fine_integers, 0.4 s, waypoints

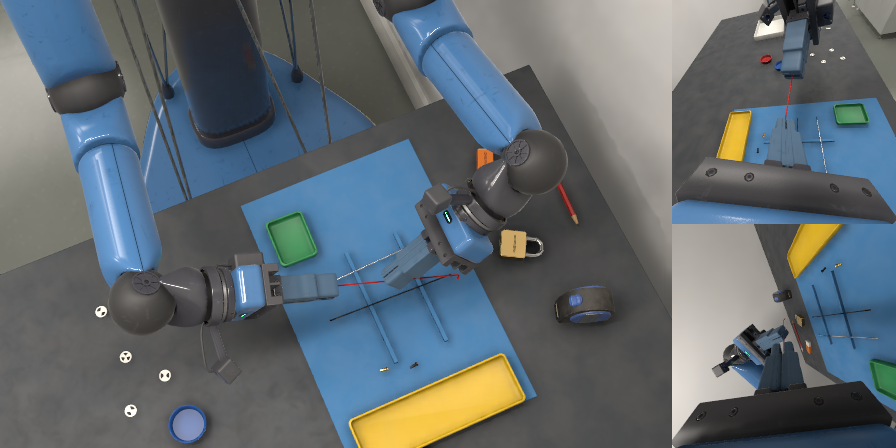R 497 -39 1016, 20 92 -35, -18 -31 -93, 5. L 512 51 994, 14 -80 -59, -94 8 -33, 1. Base. Camera 788 -152 2153, -30 13 -95, 39 92 0
49680,-3897,101642,-19007,3134,-688,453,51222,5072,99378,15210,-19507,11050,60,0,0,0

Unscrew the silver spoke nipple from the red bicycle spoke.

49709,-3894,101639,-19242,1253,-2033,1953,51183,5048,99399,15208,-19513,11048,2,-19,-39,-7
